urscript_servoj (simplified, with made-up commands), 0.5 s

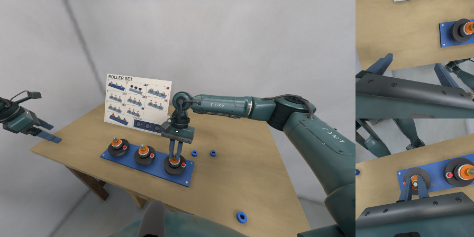R joints 84 28 -89 97 -70 86 -85, 380 -44 104, -37 20 -91, 46 89 1, 15. L joints 108 66 -114 74 -67 71 -44, 536 438 147, 23 -25 -94, -74 -68 0, 110. Torso joints 330. Base. Camera 113 -14 491, 78 -12 -61, -16 -99 0
right: servoj([1.4723, 0.4939, -1.5481, 1.6950, -1.2260, 1.5029, -1.4827])
right: rq_move(219)
left: servoj([1.8929, 1.1474, -1.9889, 1.2960, -1.1753, 1.2305, -0.7635])
left: rq_move(0)
set_torso([0.330])
set_base([0.000, 0.000, 0.0000])

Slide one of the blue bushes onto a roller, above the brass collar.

right: servoj([1.5053, 0.5754, -1.5090, 1.8158, -1.1714, 1.5467, -1.4415])
right: rq_move(152)
left: servoj([1.8953, 1.1477, -1.9885, 1.2971, -1.1760, 1.2325, -0.7619])
set_base([0.000, 0.000, -0.0001])
